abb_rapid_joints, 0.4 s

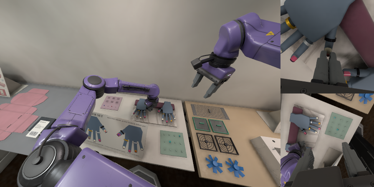R joints 138 23 62 83 97 112 -122, 498 -96 423, 0 0 -100, -71 -71 1, 60. L joints 93 28 67 84 -61 -82 -46, 544 124 80, -1 0 -100, 83 -55 -1, 6. Torso joints 811. Base. Camera 124 32 707, 63 27 -73, 40 -92 0
T_ROB_R: MoveAbsJ [138.0,23.1,62.1,83.2,96.9,112.0,-122.1], vmax, fine, tool0;
T_ROB_R: g_MoveTo 60.0;
T_ROB_L: MoveAbsJ [92.6,28.5,67.3,83.9,-61.4,-81.9,-46.2], vmax, fine, tool0;
T_ROB_L: g_MoveTo 6.0;
Set_torso [810.8];
Set_base [0.0,0.0,0.0];

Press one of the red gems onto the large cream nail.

T_ROB_L: MoveAbsJ [91.7,28.2,66.9,83.1,-62.2,-80.9,-47.0], vmax, fine, tool0;
T_ROB_L: g_MoveTo 5.6;
